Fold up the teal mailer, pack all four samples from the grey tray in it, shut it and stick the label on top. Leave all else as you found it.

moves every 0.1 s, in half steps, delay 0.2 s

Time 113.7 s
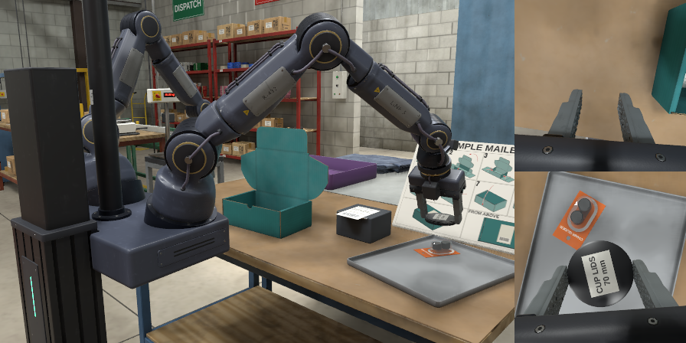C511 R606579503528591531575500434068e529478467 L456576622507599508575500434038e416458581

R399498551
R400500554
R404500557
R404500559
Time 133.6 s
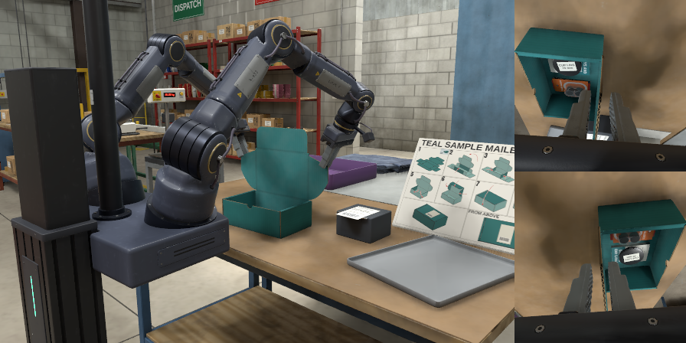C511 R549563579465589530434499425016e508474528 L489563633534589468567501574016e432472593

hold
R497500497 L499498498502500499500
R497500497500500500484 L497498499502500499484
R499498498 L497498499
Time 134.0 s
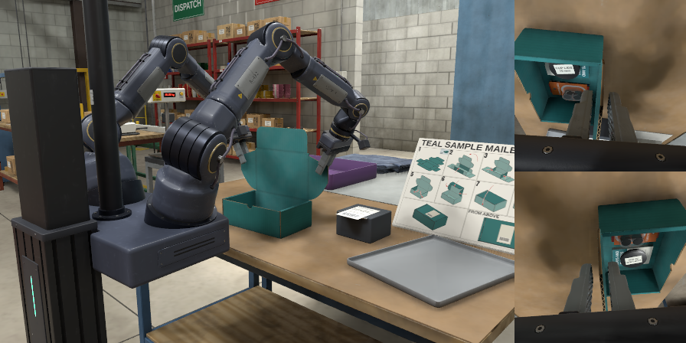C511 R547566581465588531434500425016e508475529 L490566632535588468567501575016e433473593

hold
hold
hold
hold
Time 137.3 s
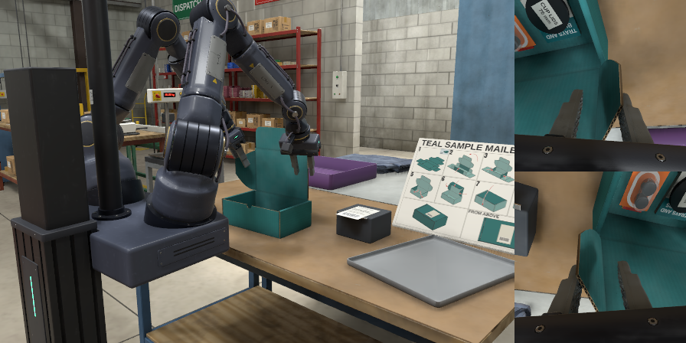C511 R535566578517589543407500537036e475459525 L488566619541589522453500588037e434459558

R462500524 L528500465
R462500524 L528498465
R461498527 L529500462
R462496520500498500500 L521496465
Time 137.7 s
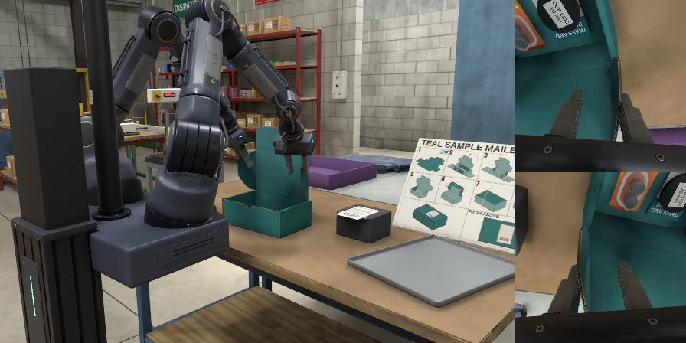C511 R529566581518589543407500538037e469460527 L493566614541589522452500588037e437460552

R479480484 L484480478
R497464444500498500504 L444464492499502498504
R513460428503494501500 L426460507501506497500
R522470435506486500507 L432470518501512496507
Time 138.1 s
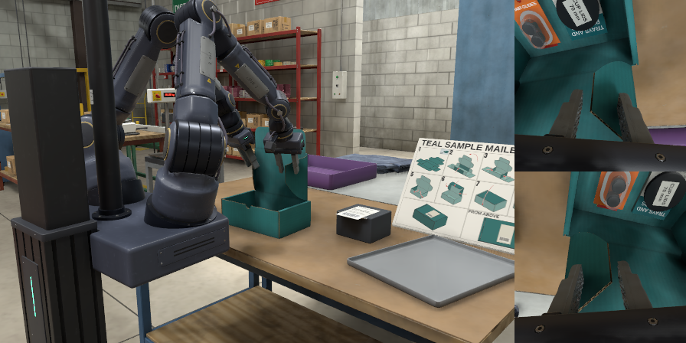C511 R524564583518589543407501537036e465459526 L495564609541589522453500588037e437460547

R536484447508478499500 L445484530502522493500
R544492457512470498500 L452492538502532489510
R545496465514464497500 L460496542504536486500
R541496473514464497504e573508468 L467498539504536486500
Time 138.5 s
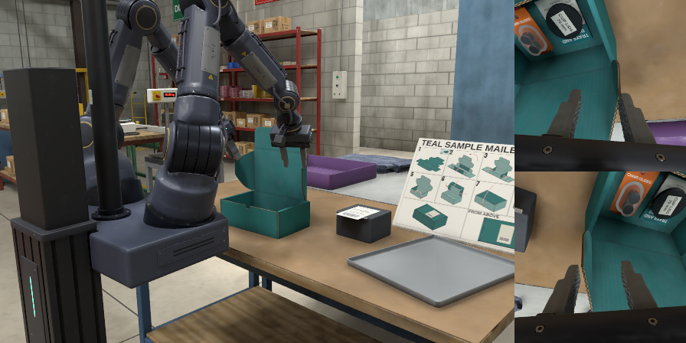C511 R529558569514587548404499528043e474452511 L481558612546587519461501592044e421452556

R531500487515466501500e561516493 L485500531501534485500
R526502501516464503500 L499502526498536484500
R519506512517464505500 L510504522496536482500
R517508517517466507500 L515508518496534482504
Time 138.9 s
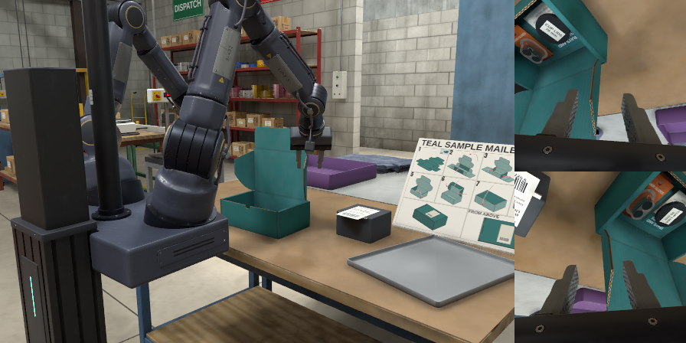C511 R537558564501581558400499503047e490453503 L475558620558581507486502599047e408452574

R514508516517466507500 L516508516496534482500
R514506516517466507504 L514506516496534482505
R514506516515466507500 L514506516494534483500
R516506516515466507505 L514506516494534483505
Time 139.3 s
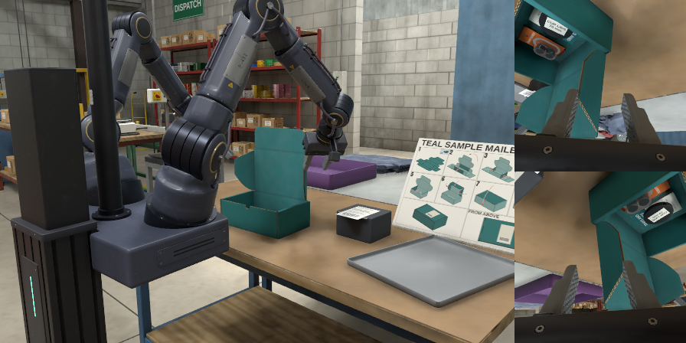C511 R542560568478572566404495473047e506462510 L478560625568572486515505599047e411460590

R516506516517466507500 L514508516494534483500
R514506514517466507506 L512506517496534482500
R514506514517468507500 L512506517496534482500e530554549
R515506514517466507500 L512506517496534482503
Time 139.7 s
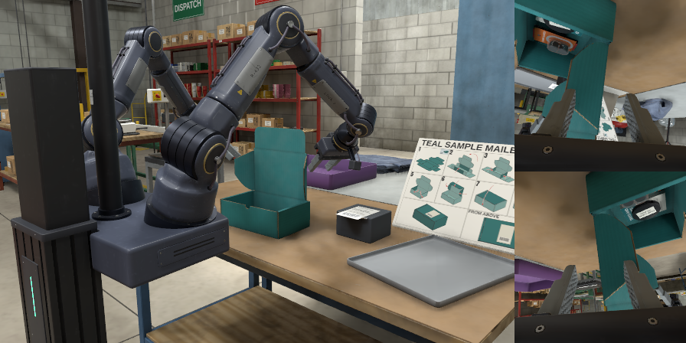C511 R546561572458563566414495450053e517473515 L481562629570563466540505591052e416470601

R515508514517466507500 L512508517494534483500
R515508512515470505500 L510506516495532485500
R508504506510482503500 L503504509497520491500
hold
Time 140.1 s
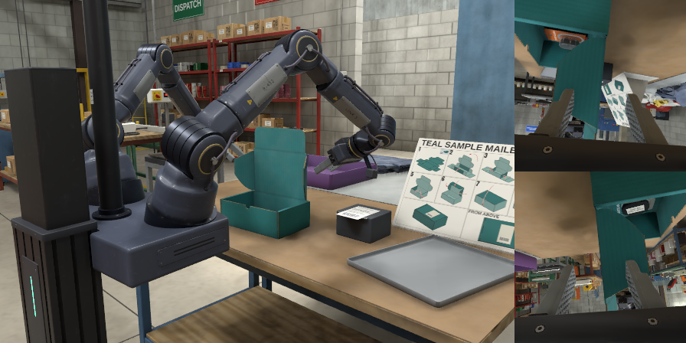C511 R549563575439553560429498429053e527486518 L484563633566552446562502578055e421483611

hold
R497496499500500500500 L499498496
hold
hold
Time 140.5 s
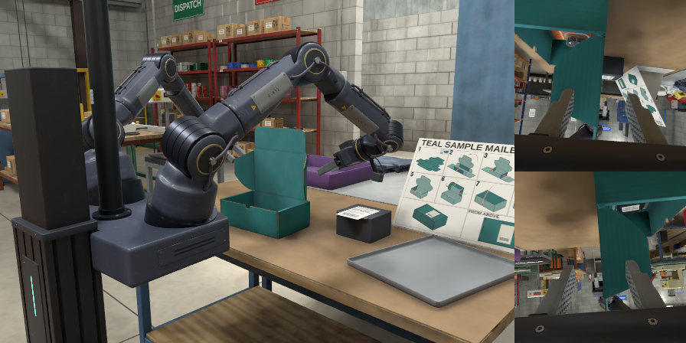C511 R550563576436550558433500426053e528488519 L484564634564550442567501574055e421484612

hold
hold
R492500494502500499500
R484500491 L501498497
R472500506e486490509 L513498483
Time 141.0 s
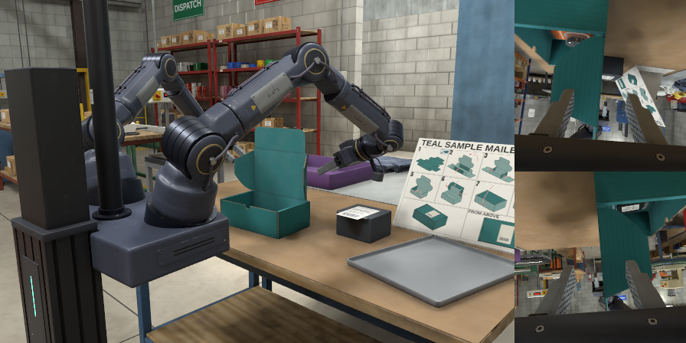C511 R550563576435550558433500425053e528487519 L485564634564550442567501575055e421484612

R464500523e481492519 L528500467502500499500
R459502534 L535500460
R460502536 L536500458
R460500536 L535500460501500497500
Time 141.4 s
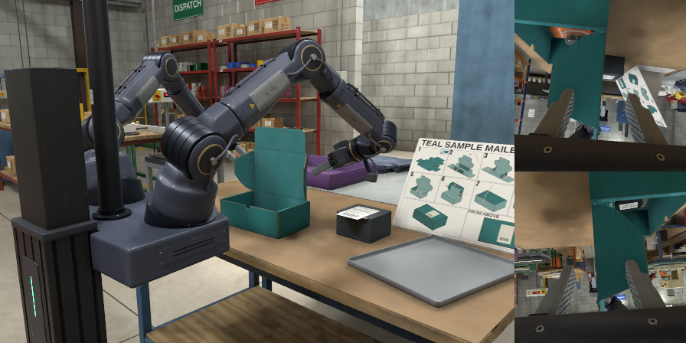C511 R544564578435550558433500425053e525485521 L489564629564550442567500575055e423483610

R458500536500500500496 L537500459501500497495
R458500536 L537502459
R460500536500500500479 L537500461500500500477
R466498535 L537498468
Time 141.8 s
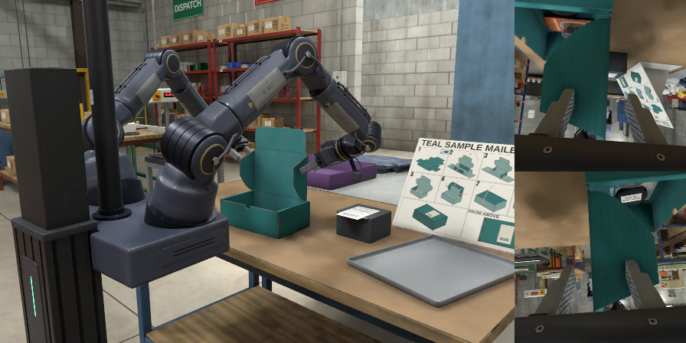C511 R535564586435550558433500425053e521483524 L496564621565550443567499574055e426481607

R472498533502502499460 L535498473500500500467
R478498529 L529498481
R490500519500500500500 L519500489
R494498508 L509500497
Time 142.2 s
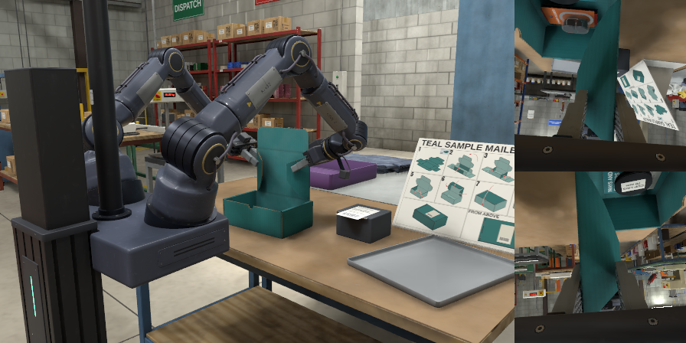C511 R529564592436550558433501425024e519482526 L503564616565550443567499574020e429481605

hold
hold
R499498498500500500493 L499498498500498500493
R499498498500500500493 L500498500500498500493
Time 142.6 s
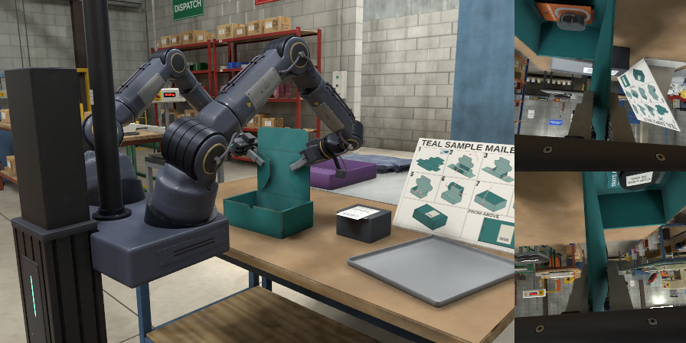C511 R528564595435550558433500425013e518483527 L506564615564550442567499574013e430482605

R499498498500500500493 L499498498502500499493
L497498499
R497498499502500499495 L497498499
R500500500502502499495 L497498499500500500495
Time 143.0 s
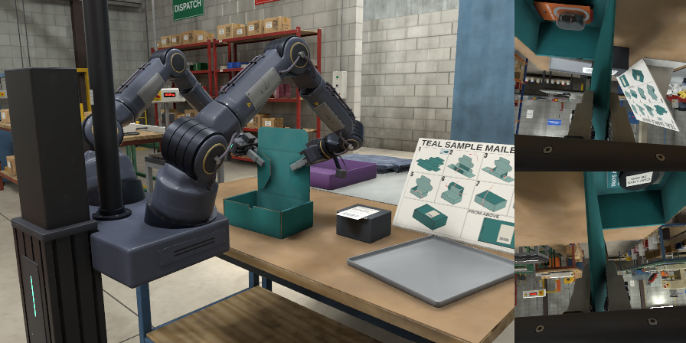C511 R528564595435550558434500425011e518483527 L506564615565550443567499574011e430481605

R500498500500502500495
hold
hold
hold
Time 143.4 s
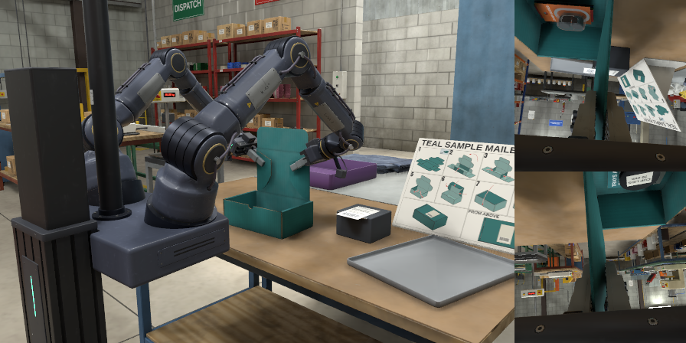C511 R528564595435550557434501425010e518483527 L506564615564550442567499574009e430482605

hold
R490500491511504490500e492486494 L490500491511498488500e494488494
R483502481522504479500 L483500481522498479500
R476504475525504476500 L476504475527498475500
R479506476525502476500 L479506476525498476500
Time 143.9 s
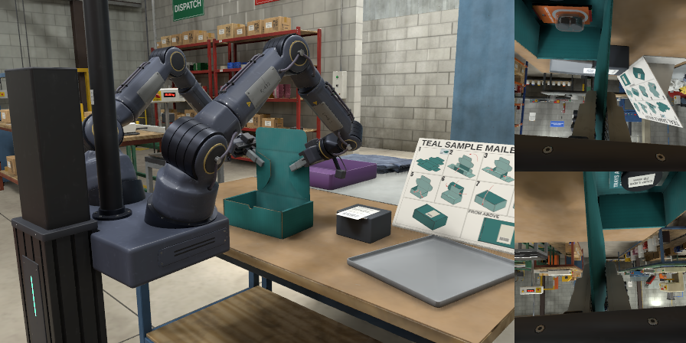C511 R526565593439550561434512425011e517480525 L504565613568550446567488573008e428479603

R479508478527502475500 L479508478525498476500
R479510478527502475500 L479508478527498475500
R479512478528502477500 L479510478525498474500
R479514478526502478500 L479512478525500476500
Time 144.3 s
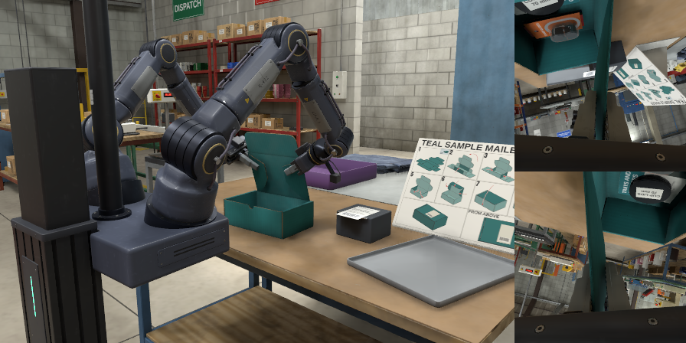C511 R523566589447547570438534429011e517476520 L501566609576548455563466570009e423475603

R482516479526502478500 L482514479525500476500
R483518481528502477500e518512491 L482516479525500474500
R483520483528502477500 L483518481527500474500
R483520483528500477500 L483520483525500474500
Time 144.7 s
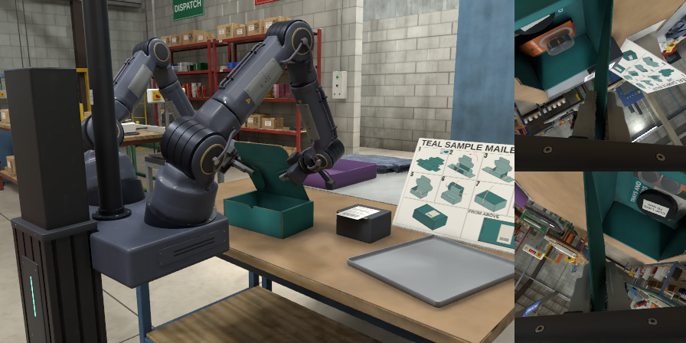C511 R519570584455541579446558439011e519475515 L497569604583542464555442560008e417475606

R484522484528500477500 L485520482525500474500
R486520486527500480500 L486520484523500475516
R490514491517500488500 L490512489514500485500
R496504495 L496502495504500492500
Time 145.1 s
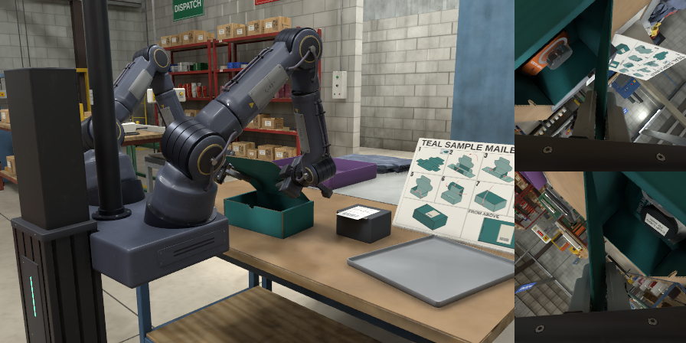C511 R516575581462532587460579454010e525481514 L493575601591532472541421545008e416481612

R497498499503502501500
hold
L499498498
L496498499500500500505
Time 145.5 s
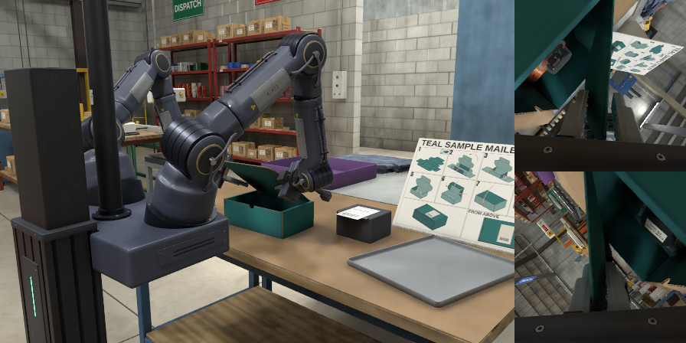C511 R515575580463530588461581456010e526482514 L493575600592530473539419544025e416483613

L473492507
L447484519500500500506e471482497
R497500499 L432476524
L430474525500500500508
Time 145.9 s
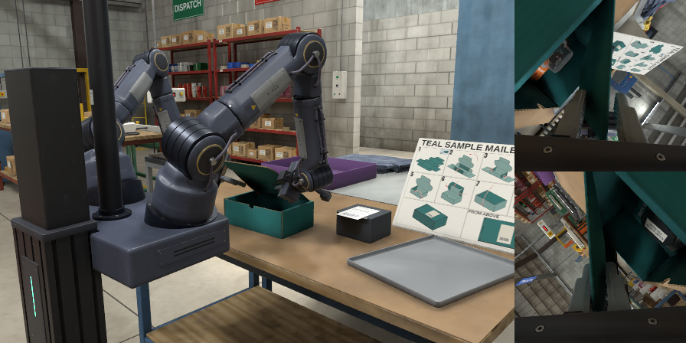C511 R515575580463530588461581456010e526481514 L488574602592530473539419544036e413481613

L429466527499498503500
L431458527496498508503
L457460515491494518500
L486468503488492527500
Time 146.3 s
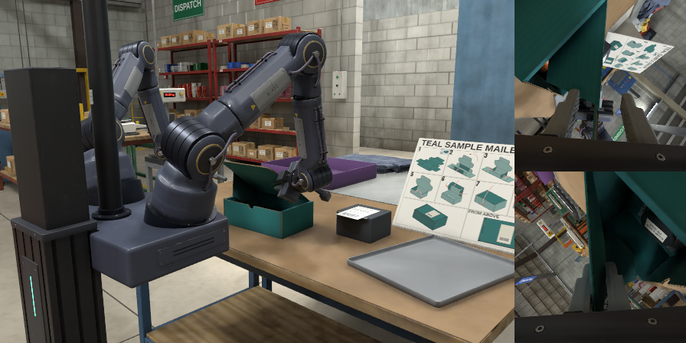C511 R515575581463530588461581456010e526482514 L474568607592531474540420545047e405476611

L502472495486490533500
L507474495486488533504
L506476494488488532500
L504474494489488534500
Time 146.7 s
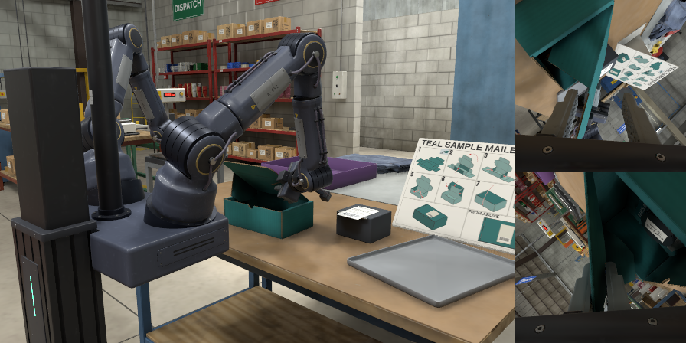C511 R515575580463530588461581456010e526482514 L471561608584548476552436556051e398462597

L504474494489488534500
L507474491488488532504
L520476480487488530500
L536482464490490525500
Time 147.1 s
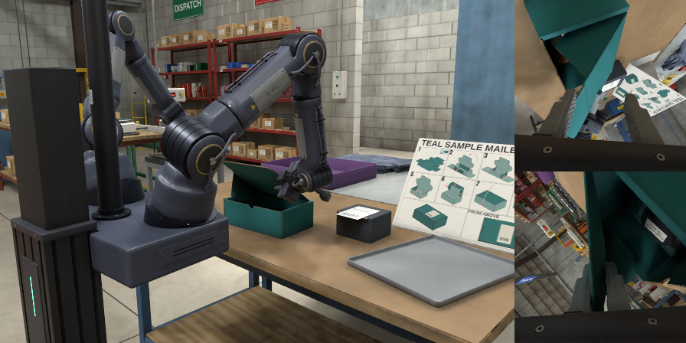C511 R515575581463530588461581456010e526482514 L472556607574563478560452564055e396457588

L555490445
L569498431498498505500
L575502425498500501500
L577502424
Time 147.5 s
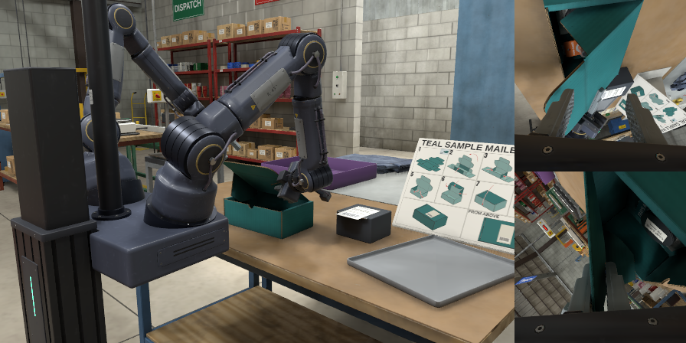C511 R515575580463530588461581456010e526482514 L484553597566572478562465570055e400454581

L573502425e552504479
L568500429
L543500455
hold
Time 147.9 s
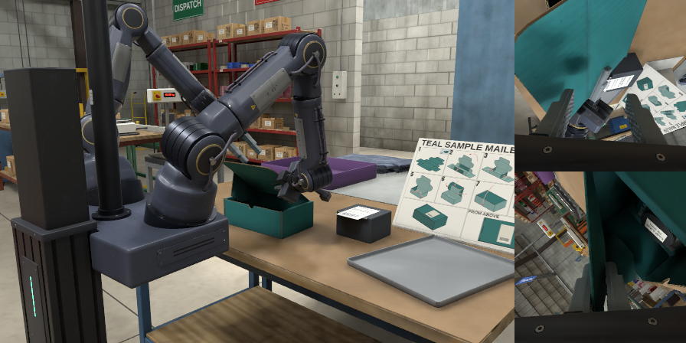C511 R515575580463530588461581456010e526482514 L500554581565572477562466570055e411454577

L497498499
hold
hold
hold
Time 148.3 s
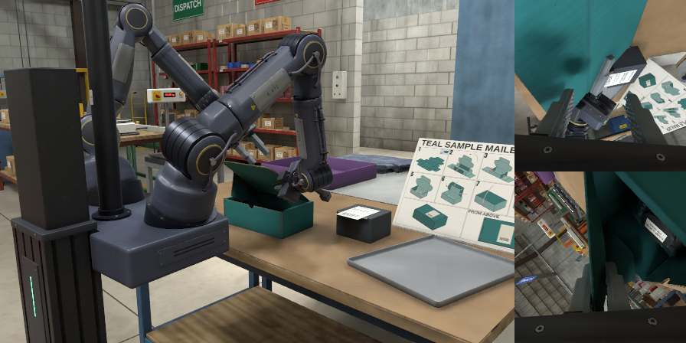C511 R515575580463530588461581456010e526482514 L502554579566572477562465570055e413455577

L494510496500502500500
L491520493
L488528491
L488530491
L490536491
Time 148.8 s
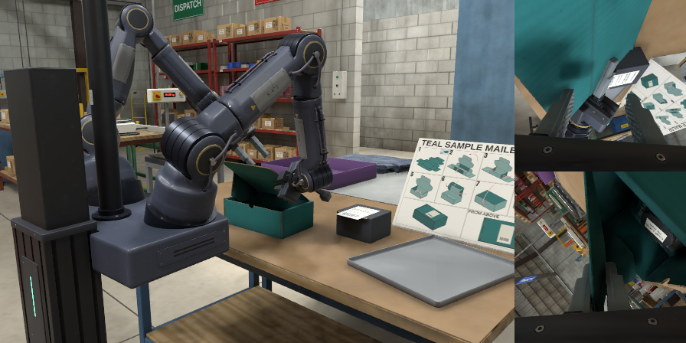C511 R515576580463530588461581456010e526482514 L501556579565572477563465570055e413455578

L492540494501502502500
L494544496
L496546499
R497494499503498501500 L501544504
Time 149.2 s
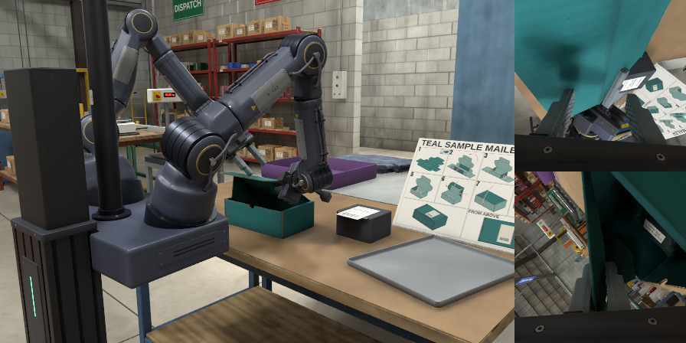C511 R515576580463530588461581456010e526482514 L500563577565572476563466570055e415458583

R497496499504500501500 L506540511
R497498497504500501500 L512534515
R494500496504500501500 L513528519502500499496
R492500496504498499500 L513520519502498499500
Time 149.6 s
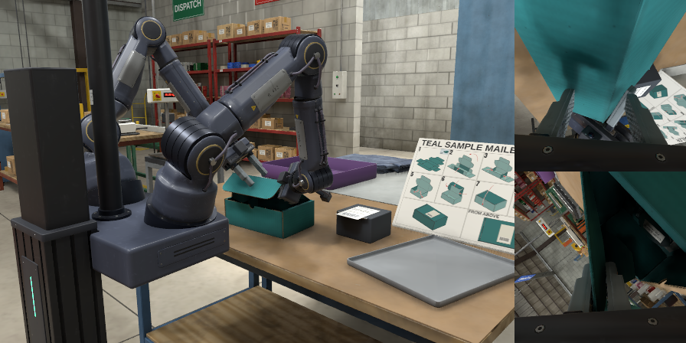C511 R515576580463529588462582458011e527483514 L501572578565572475564466569056e421464590

R492500496504498499500 L512516517502498499492
R494500496504498499500 L509514514
L508514512501498502497
R492502494506498498500 L503514508
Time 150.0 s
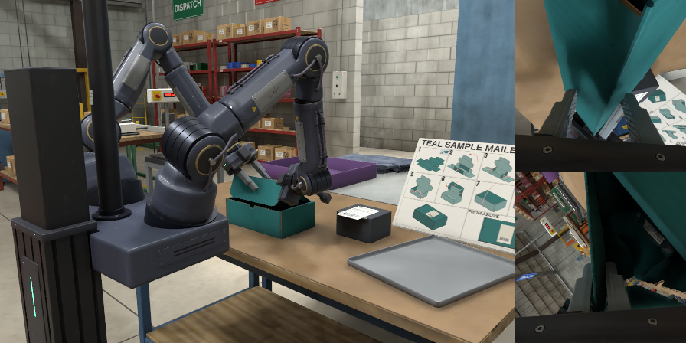C511 R515577580464528589464584459010e528484515 L503575581566571476563465569050e423466592

R489504493509498495500 L499514503501498502497
R489506493510498492500 L496514499
R491508493510498492500 L494512496
R491510493512498492500 L492512494
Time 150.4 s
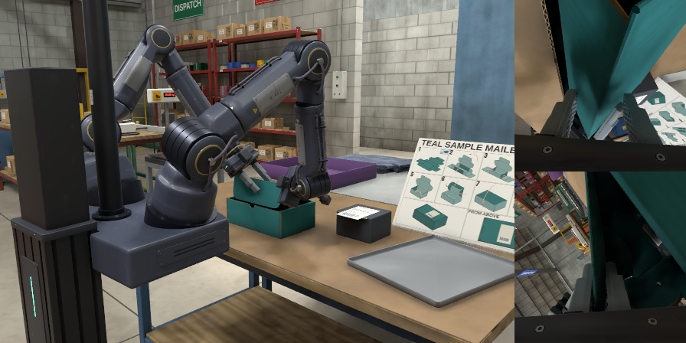C511 R515578580465525590467587464010e529487515 L504577581565572476564466569048e425468593

R491512493511498490500 L490512491500500500496
R491512493509500490500 L490512491500500500508
R494510494508500493500 L490510491
R497506497505500496500 L494506494
